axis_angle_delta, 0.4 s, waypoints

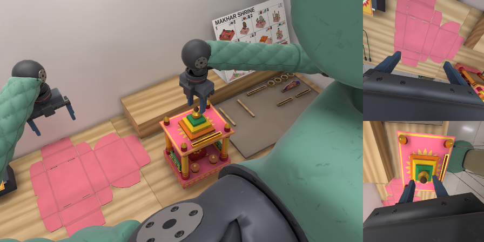R 583 -122 335, 0 0 -100, -98 -20 0, 45. L 809 303 318, 0 0 -100, 0 -100 0, 110. Base. Camera 7 294 1043, 57 -35 -74, -56 -83 -4

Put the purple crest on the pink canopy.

right position: 0.5 -4.0 3.1; rotation: 0.02 0.05 1.00 10.1; gripper: 2.1
left position: 0.0 0.0 0.0; rotation: 0.94 -0.35 0.01 0.1
